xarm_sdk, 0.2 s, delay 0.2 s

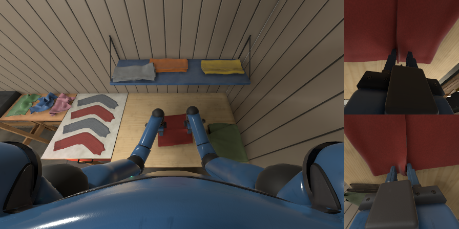R 475 -132 26, -12 -1 -99, 99 9 -12, 30. L 456 84 26, -12 -1 -99, -99 -8 13, 30. Base. Head 0 58. Camera 99 0 859, 53 0 -85, 0 -100 0
right.set_servo_cartesian([474.7, -132.4, 26.0, -172.9, 0.2, 94.9])
right.set_gripper_position(274)
left.set_servo_cartesian([455.8, 84.2, 25.8, 172.8, -0.2, -85.3])
left.set_gripper_position(273)
base.move(0.0, 0.0, 0.0)
head.move(0.0, 58.0)

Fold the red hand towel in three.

right.set_servo_cartesian([518.7, -128.9, 29.1, -180.6, -0.1, 95.0])
left.set_servo_cartesian([499.9, 88.3, 29.0, 180.5, 0.1, -85.3])
base.move(0.2, 0.0, 0.0)
